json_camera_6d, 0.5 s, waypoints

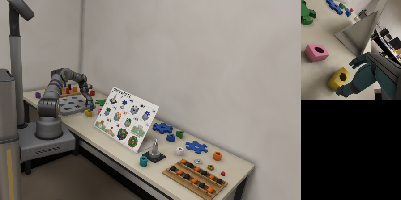R -448 56 1879, -13 94 33, 65 33 -69, 63, tips 13 2 105, 18 77 105, 4 77 105. Base. Camera 1597, 13 -93 -33
{"arm": {"position": [-0.448, 0.056, 1.879], "rotation": [0.751, -0.128, 0.648, 0.648, 0.329, -0.686], "gripper": 0.063, "thumb": [0.013, 0.002, 0.105], "index": [0.018, 0.077, 0.105], "middle": [0.004, 0.077, 0.105]}, "base": [0.000, 0.000, 0.000]}

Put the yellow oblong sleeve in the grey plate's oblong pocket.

{"arm": {"position": [-0.450, 0.083, 1.888], "rotation": [0.757, -0.126, 0.642, 0.642, 0.329, -0.692], "gripper": 0.061, "thumb": [0.013, 0.002, 0.105], "index": [0.018, 0.077, 0.105], "middle": [0.004, 0.076, 0.105]}, "base": [0.000, 0.000, 0.000]}
